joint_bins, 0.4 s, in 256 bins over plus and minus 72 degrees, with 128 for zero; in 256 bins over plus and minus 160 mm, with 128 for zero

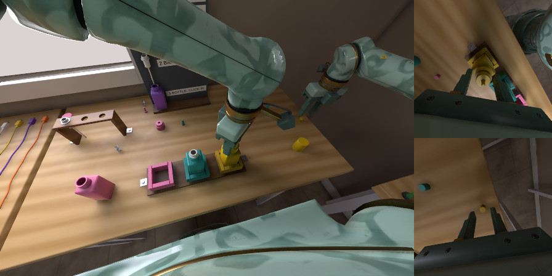R joints 74 80 -67 94 -128 106 -11, 445 -506 50, 0 1 -100, -15 -99 -1, 33. L joints 133 -17 -111 92 145 -73 152, 339 -139 120, 0 -1 -100, -62 78 0, 47. Torso joints 280. Base. Camera 160 -18 444, 55 -14 -82, -25 -97 0

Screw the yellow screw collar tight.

128 128 128 128 128 128 128 76 128 128 128 128 128 128 128 17 128 128 128 128
